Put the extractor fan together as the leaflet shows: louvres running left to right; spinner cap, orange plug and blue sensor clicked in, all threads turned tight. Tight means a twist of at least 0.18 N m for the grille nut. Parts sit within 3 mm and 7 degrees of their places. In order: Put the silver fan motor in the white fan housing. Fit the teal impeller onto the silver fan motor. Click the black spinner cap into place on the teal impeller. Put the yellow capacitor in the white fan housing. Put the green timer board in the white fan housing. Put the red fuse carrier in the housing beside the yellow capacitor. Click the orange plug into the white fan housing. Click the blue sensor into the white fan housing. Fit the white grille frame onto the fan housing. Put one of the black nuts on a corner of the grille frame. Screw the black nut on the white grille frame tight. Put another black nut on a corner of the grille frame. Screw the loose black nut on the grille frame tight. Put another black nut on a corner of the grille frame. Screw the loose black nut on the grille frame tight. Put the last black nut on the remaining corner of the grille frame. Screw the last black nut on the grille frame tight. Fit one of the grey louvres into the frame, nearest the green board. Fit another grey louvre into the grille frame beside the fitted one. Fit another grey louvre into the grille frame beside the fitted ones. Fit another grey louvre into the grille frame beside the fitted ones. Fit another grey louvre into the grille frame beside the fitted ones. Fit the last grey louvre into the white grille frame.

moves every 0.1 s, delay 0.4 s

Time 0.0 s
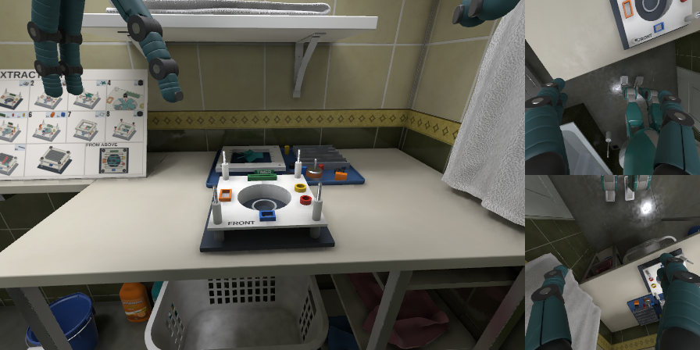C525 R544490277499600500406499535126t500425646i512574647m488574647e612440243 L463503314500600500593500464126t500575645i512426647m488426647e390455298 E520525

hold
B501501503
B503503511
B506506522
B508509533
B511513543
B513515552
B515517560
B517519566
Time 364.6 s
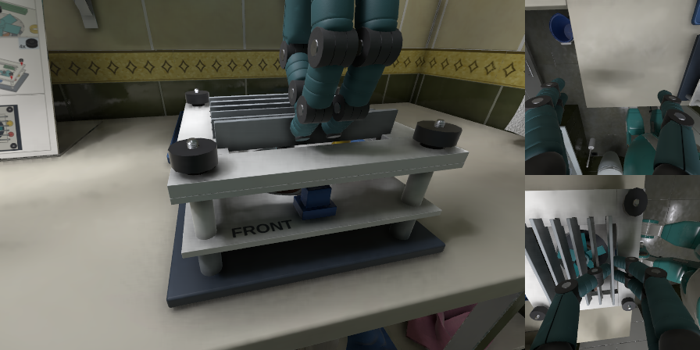C529 R510509290501600491524491403000t500490645i512507646m488507646e581463313 L426497290501600500599499513126t500575645i512426647m488426647e367466250 E492529

Rt500499500i500499500m500499500
R500499500t500498500i500501500m500501500
Rt500498500i500503500m500502500
R500500499
hold
R500500499i500502500m500503500
hold
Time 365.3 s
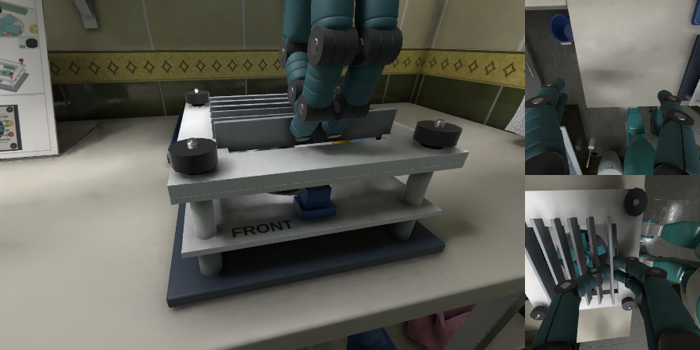C529 R510509290501600491524491403002t500488645i512508646m488507647e581463313 L426497290501600500599499513126t500575645i512426647m488426647e367466250 E492529

hold
hold
R500493500
R500487500500502500500t500497500i500503500m500503499
R500486502501513499500
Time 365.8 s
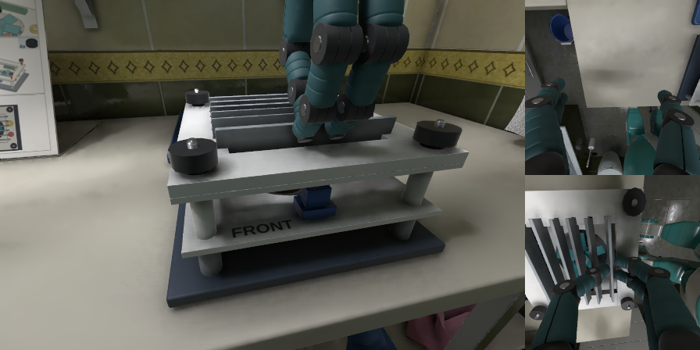C529 R510509290501600491524491403006t500488645i512511646m488511647e581463313 L426497290501600500599499513126t500575645i512426647m488426647e367466250 E492529

R499489503502525498500m500502500
R499494504503534498500
R499497505504539498500e500487499
R499499505504541499500
R499499505503541499500
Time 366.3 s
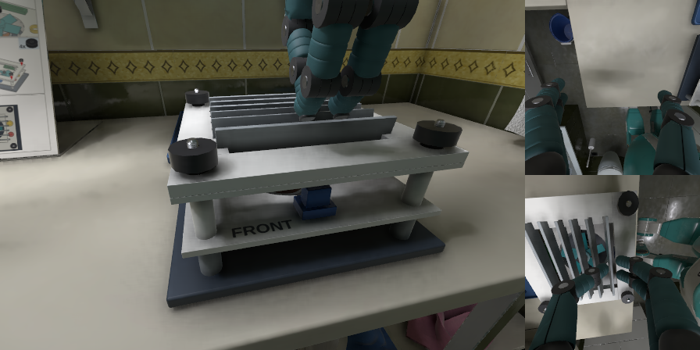C529 R510505290500600492516492402011t500486645i512513646m488513646e581460313 L426497290501600500599499513126t500575645i512426647m488426647e367466250 E492529

R499500505503541499500
R498499505503542500500
R498499505503542501500
R499499505503541501500
R499500505503542502500e502492499
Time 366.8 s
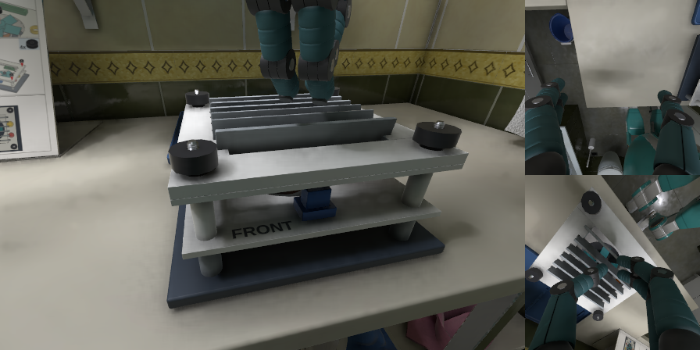C529 R509503293500600497447498415012t500485645i512514646m488514647e581455313 L426497290501600500599499513126t500575645i512426647m488426647e367466250 E492529

R499500505503542502500e502491499
R499499505503541502500
R498499505504542503500
R498500505504542504500
R499499505504541505500
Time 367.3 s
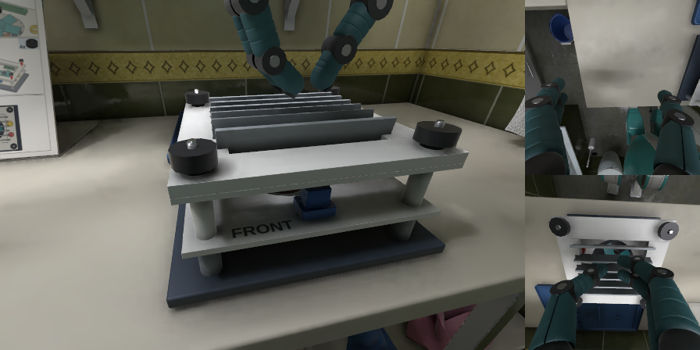C529 R508503296498600503403499477012t500485645i512514646m488514647e581451313 L426497290501600500599499512126t500575645i512426647m488426647e367466250 E492529

R499500505503541506500
R499500505503541507500
R499500505504540507500
R499499504504538507500e499493499
R499500503503530506500
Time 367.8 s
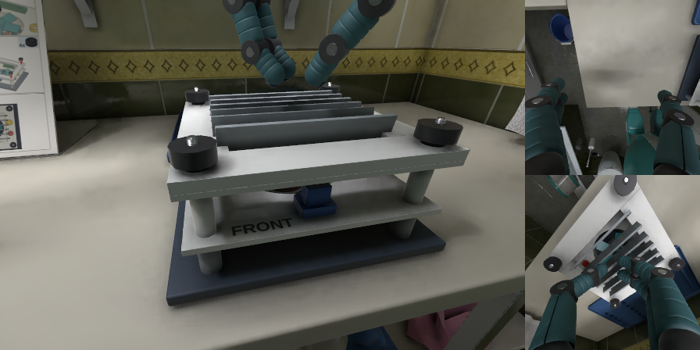C529 R507502299498599511415492552012t500485645i512514646m488514647e581448312 L426497290501600500599499513126t500575645i512426647m488426647e367466250 E492529

R499500502502520505500
R499502501501510503500
R500503501
R500503500
R500502500
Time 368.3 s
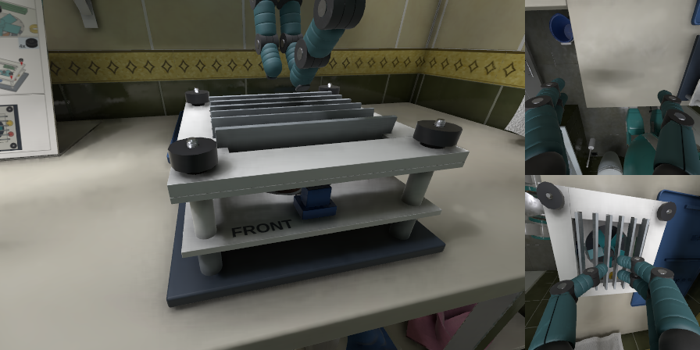C529 R507502301496598519469480593012t500485645i512514646m488514647e581446312 L426497290501600500599499513126t500575645i512426647m488426647e367466250 E492529

R500502499
hold
hold
hold
R500503500
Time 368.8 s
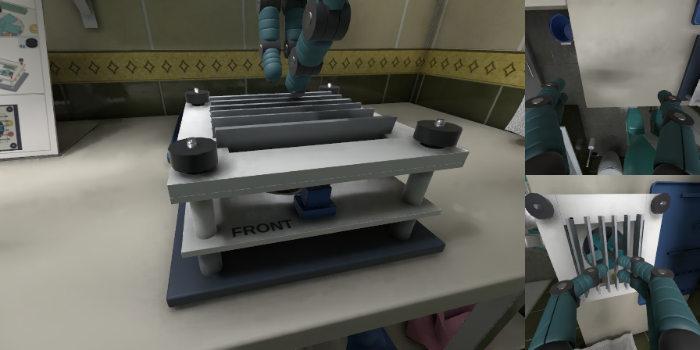C529 R507503302495598520478479595012t500485645i512514646m488514647e581447312 L426497290501600500599499513126t500575645i512426647m488426647e367466250 E492529

R500505499
R500504499
R500502500500501499500
hold
R500500500500500500500
hold
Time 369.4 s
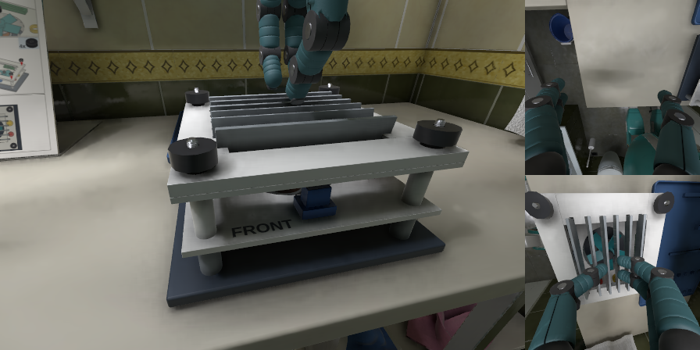C529 R507505301495598520478479595012t500485645i512514646m488514647e581448312 L426497290501600500599499513126t500575645i512426647m488426647e367466250 E492529

hold
R500502500
R500504500
R500504500
R500503499
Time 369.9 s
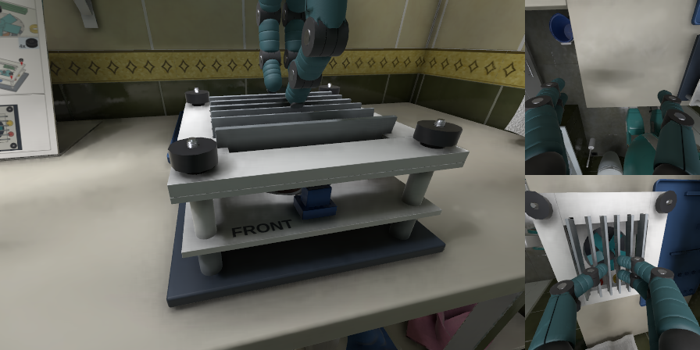C529 R507505301496598520478479595012t500485645i512514646m488514647e581448312 L426497290501600500599499513126t500575645i512426647m488426647e367466250 E492529

hold
R500500499
hold
Rt500499501
R500499501
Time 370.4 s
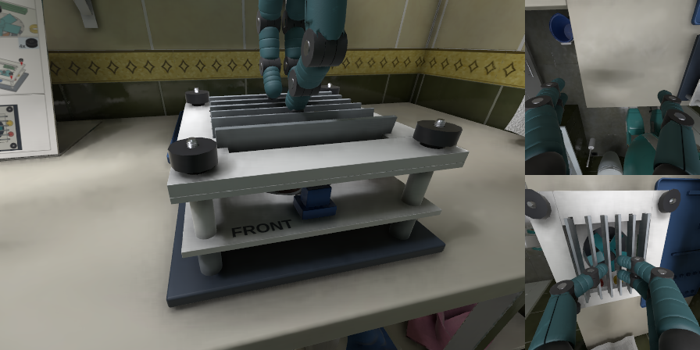C529 R507507301496598520478479595012t500485645i512514646m488514647e581449313 L426497290501600500599499513126t500575645i512426647m488426647e367466250 E492529

R500498501
R500498501
Rt500501500
hold
hold
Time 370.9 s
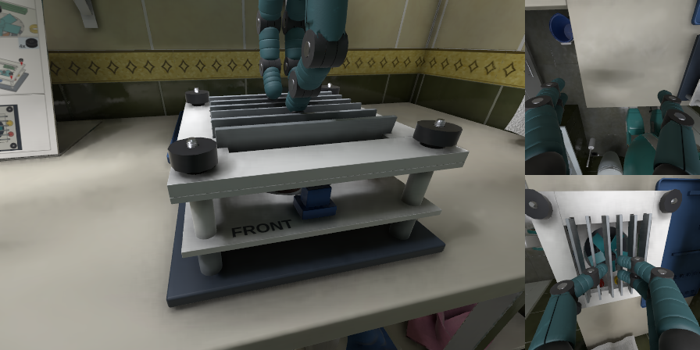C529 R507506301496598520478479595013t500484646i512514646m488514647e581449313 L426497290501600500599499513126t500575645i512426647m488426647e367466250 E492529

R500493500
R499487501
R498489507497500499500
R497494513494500499500
R498499513498500500500
R499502508504500501500
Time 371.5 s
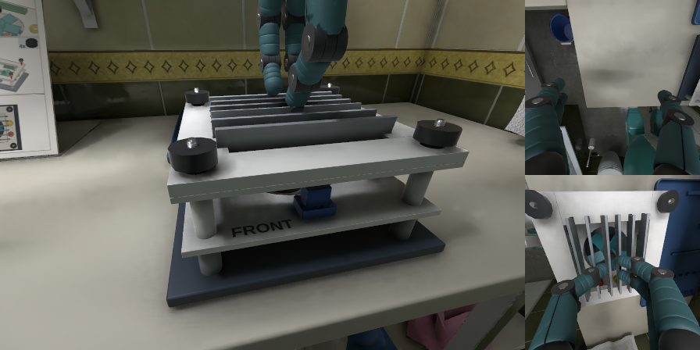C529 R507505301496598520478479595012t500485646i512514646m488514647e581448312 L426497290501600500599499513126t500575645i512426647m488426647e367466250 E492529

R499503503
R499503501502500500500
R500504500
R500503500
hold
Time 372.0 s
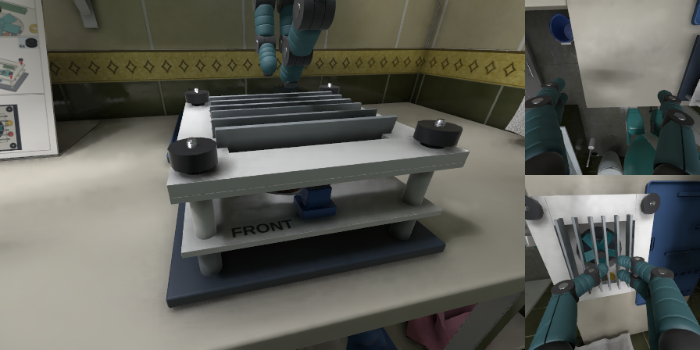C529 R505502307496598519478481596012t500485646i512514646m488514647e580448313 L425497290501600500599499513126t500575645i512426647m488426647e367466251 E492529

hold
hold
R500503500
R500505500
R500504500
hold
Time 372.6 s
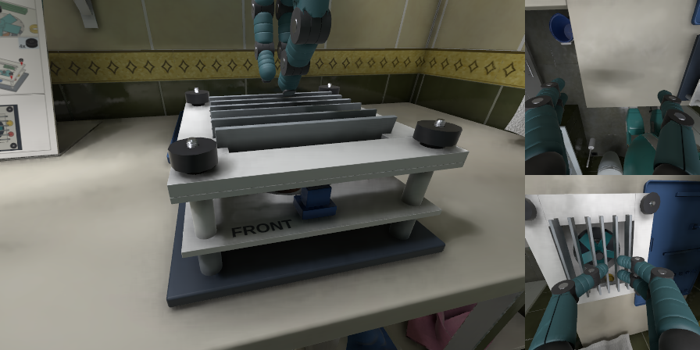C529 R505503306496598520478479595012t500485646i512514646m488514647e581448312 L426497290501600500599499513126t500575645i512426647m488426647e367466250 E492529

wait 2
R500503500
R501505499
R501505499
R500503499
R500501498
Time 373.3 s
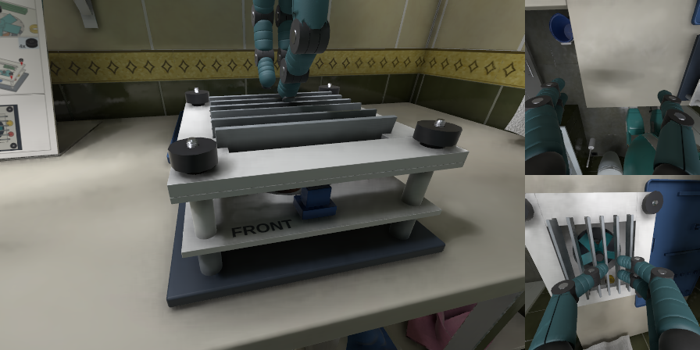C529 R505505306496598520478479595012t500485646i512514646m488514647e581449312 L426497290501600500599499513126t500575645i512426647m488426647e367466250 E492529

hold
hold
hold
R500499501
R500498501
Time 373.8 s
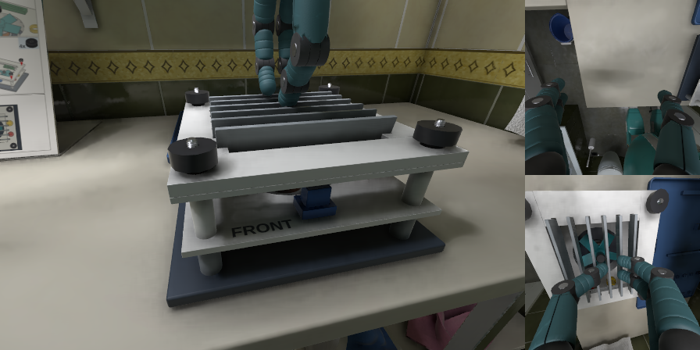C529 R506507306496598520478479595012t500485646i512514646m488514647e581450313 L426497290501600500599499513126t500575645i512426647m488426647e367466250 E492529

hold
hold
R500500501
hold
R500499500
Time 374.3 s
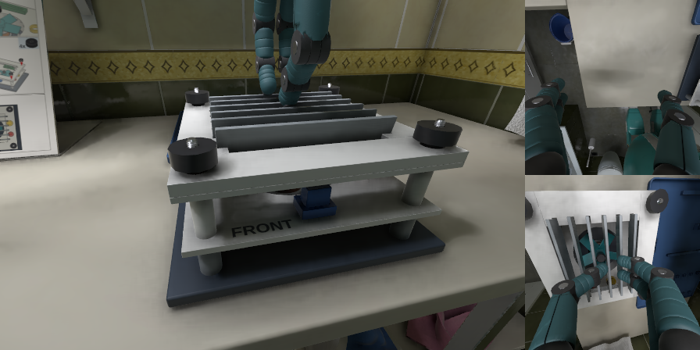C529 R506506306496598520478479595012t500485646i512514646m488514647e581450313 L426497290501600500599499513126t500575645i512426647m488426647e367466250 E492529

R500493500
R500488499500498500500
R500488497499487498500
R501491494497475495500
R502495492496467493500e499494499
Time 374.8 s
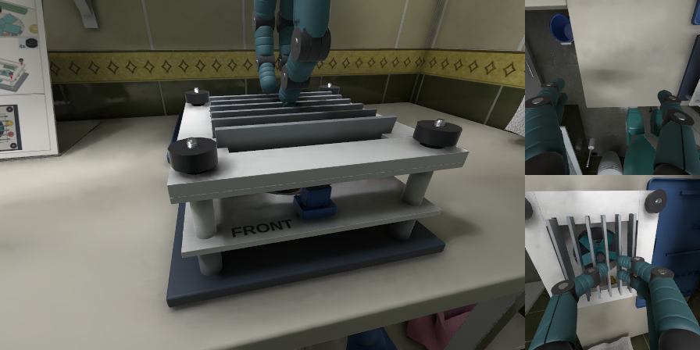C529 R506506306496598520478479595012t500485646i512514646m488514647e581450313 L426497290501600500599499513126t500575645i512426647m488426647e367466250 E492529

R502499491495462492500
R502501491495460493500
R502501491495459494500
R502500491495458495500
R502500491495458496500
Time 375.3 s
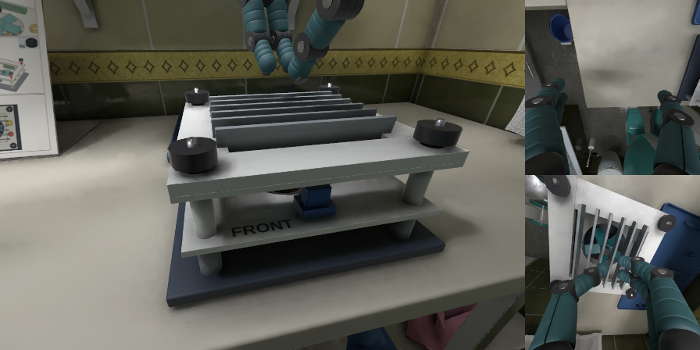C529 R506501303497599515442486580012t500485646i512514646m488514647e581447312 L426497290501600500599499512126t500575645i512426647m488426647e367466250 E492529

R502501490496459497500
R502501490496459498500
R503501491495458498500
R502500491495459499500e501505501
R502500491495459500500e499503500
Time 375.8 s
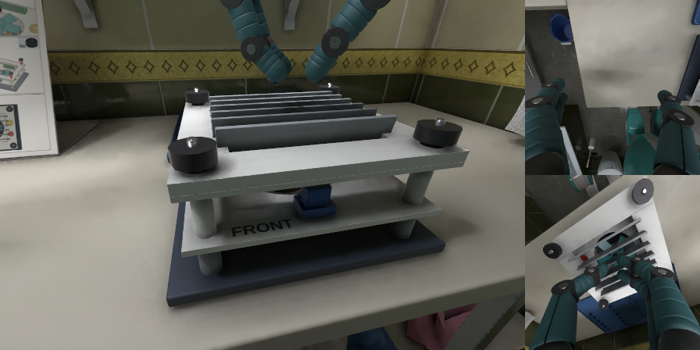C529 R507501298499600504401498516012t500485646i512514646m488514647e581449313 L426497290501600500599499513126t500575645i512426647m488426647e367466250 E492529

R502501491495459500500
R502501490494458501500
R502501490494459502500
R502501491493459503500
R502501491493459503500
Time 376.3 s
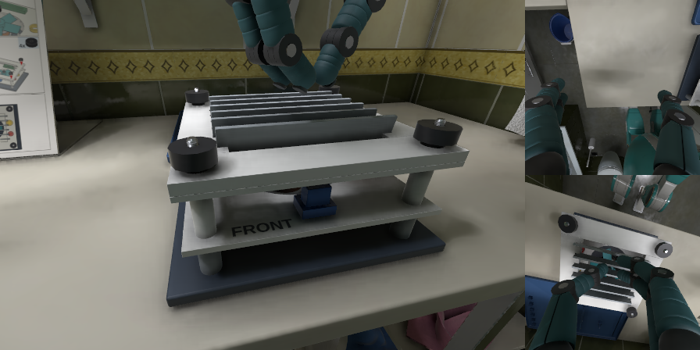C529 R509501293501600496418498442012t500485646i512514646m488514647e581452313 L426497290501600500599499513126t500575645i512426647m488426647e367466250 E492529

R503501491493460504500
R502500491493462504500
R501500494495471504500e499506501
R501501496496480503500e501497500
R501502498498490501500e503494500
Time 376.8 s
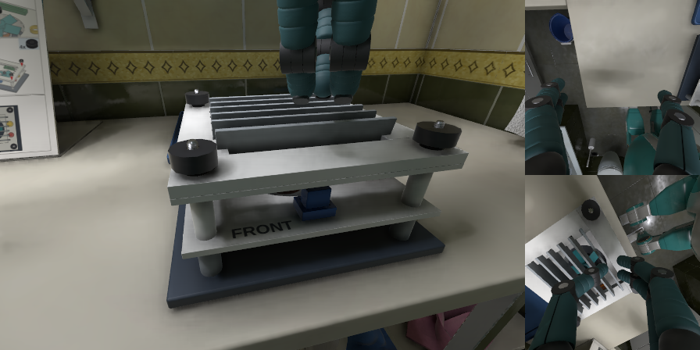C529 R510502287503599486482486403012t500485646i512514646m488514647e580459313 L426497290501600500599499513126t500575645i512426647m488426647e367466250 E492529

R500503499e503493500
R500503499e503496500
R500502500
hold
R500501500
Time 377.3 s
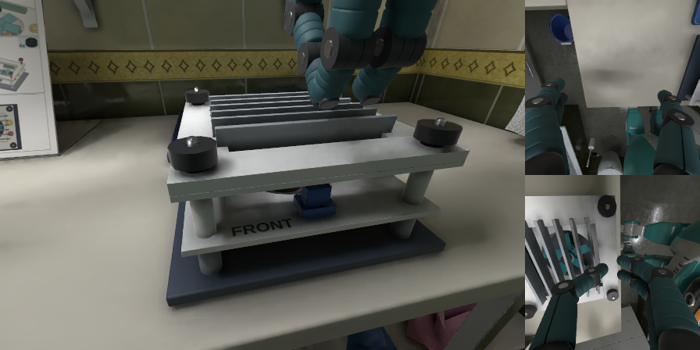C529 R511502284505598480522479405012t500485646i512514646m488514647e579460314 L426497290501600500599499513126t500575645i512426647m488426647e367466250 E492529

hold
hold
R500503501
R500506501
R500505501
R500501501500500501500
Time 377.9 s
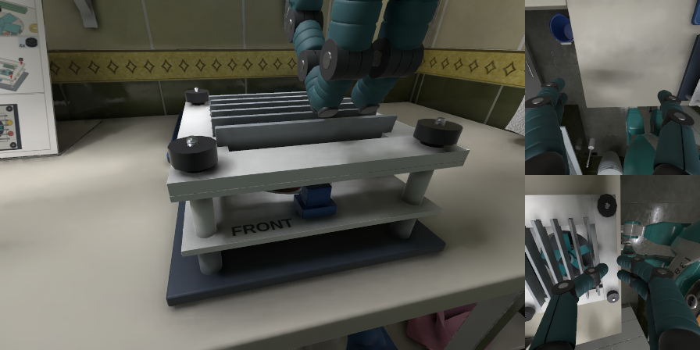C529 R511503284505598480522479405012t500485646i512514646m488514647e580459314 L426497290501600500599499513126t500575645i512426647m488426647e367466250 E492529

hold
R500500500
hold
hold
R499502500
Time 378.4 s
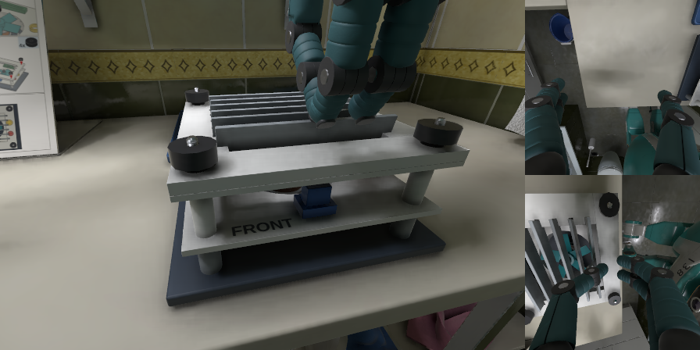C529 R511505285504598480522479405012t500485646i512514646m488514647e580460314 L426497290501600500599499513126t500575645i512426647m488426647e367466250 E492529

R499504500
R500504501
R500503501
R500502502
hold
hold
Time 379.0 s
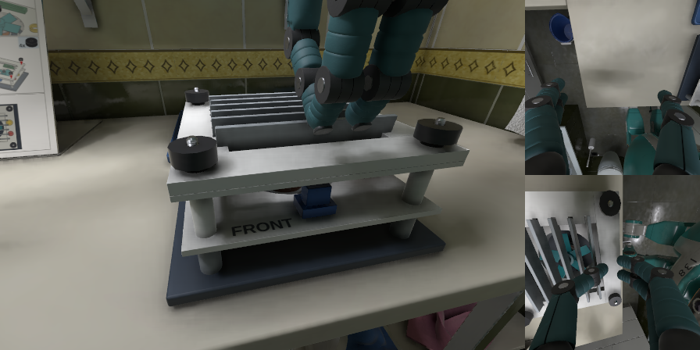C529 R510506285504598480522479405012t500485646i512514646m488514647e580461314 L426497290501600500599499513126t500575645i512426647m488426647e367466250 E492529

hold
R500499499
R500498499
R500498499
hold
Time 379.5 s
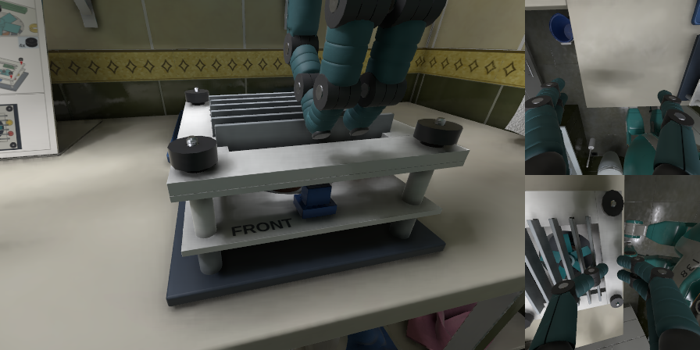C529 R510507285504598480522479405012t500485646i512514646m488514647e580461313 L426497290501600500599499513126t500575645i512426647m488426647e367466250 E492529

hold
hold
R500493500
R500486501t500496500i500504500m500504500
R498481508505500501500t500488500i500512500m500512500
R496479516510500502500
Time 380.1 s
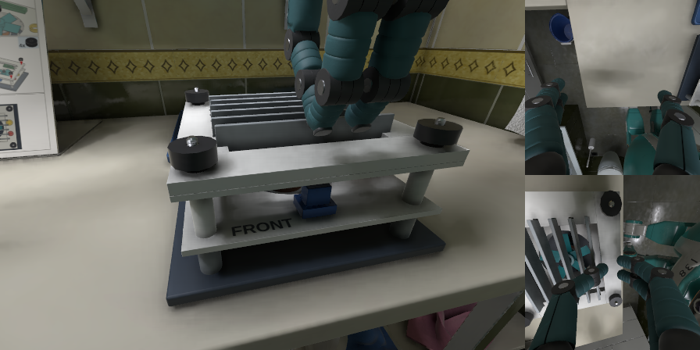C529 R511506285504598480522480405012t500485646i512514646m488514647e580461313 L426497290501600500599499513126t500575645i512426647m488426647e367466250 E492529

R494477523512500502500
R494478528511500502500e501476498
R495483524508500502500e504474496
R496488516505500501500e502481497
R498494508
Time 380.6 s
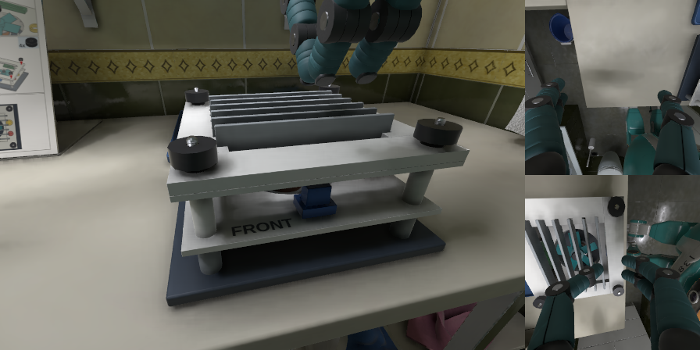C529 R510499289503599487522487403029t500476646i512523646m488522647e580456314 L426497290501600500599499513126t500575645i512426647m488426647e367466250 E492529

hold
hold
hold
hold
hold
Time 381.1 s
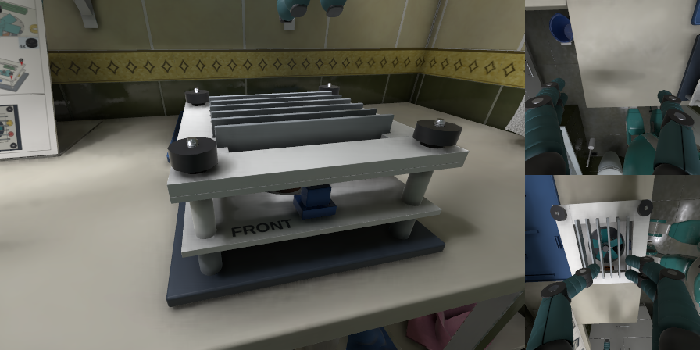C529 R507491299500600500522500403036t500473646i512526646m488526647e580446312 L426497290501600500599499513126t500575645i512426647m488426647e367466250 E492529

hold
hold
hold
hold
hold
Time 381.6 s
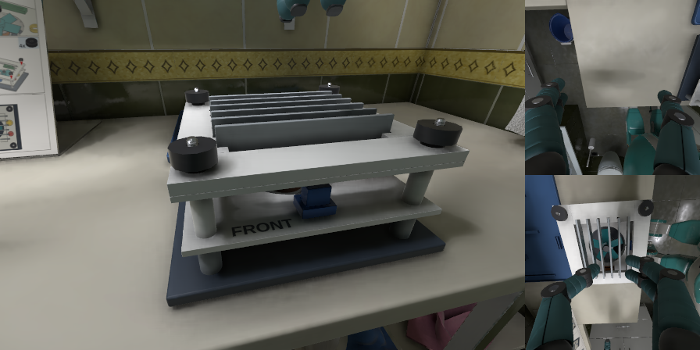C529 R507491299500600500522500403036t500473646i512526646m488526647e580446312 L426497290501600500599499512126t500575645i512426647m488426647e367466250 E492529

hold
hold
hold
hold
hold
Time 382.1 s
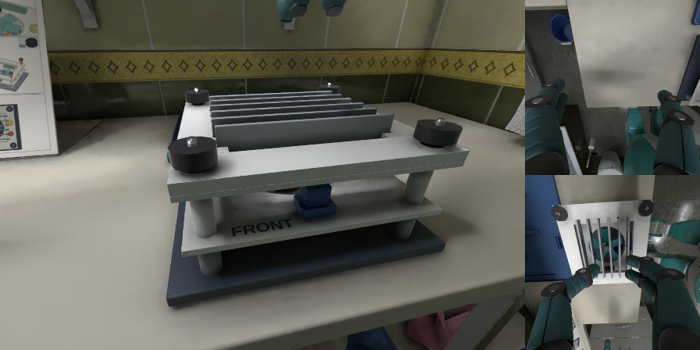C529 R507491299500600500522500403036t500473646i512526646m488526647e580446312 L426497290501600500599499513126t500575645i512426647m488426647e367466250 E492529

done
